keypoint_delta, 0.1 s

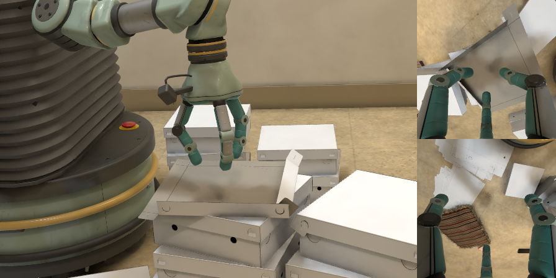R -465 252 885, 0 100 0, 99 0 -17, 142, tips 0 -82 147, 71 41 147, -71 41 147. L -8 353 939, 4 99 -9, -97 6 25, 56, tips 0 36 147, 31 -18 147, -31 -18 147. Camera 710, -2 33 94, 100 7 0

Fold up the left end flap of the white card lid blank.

R500500500 L520505563509503502513494487t500500500i500500500m500500500
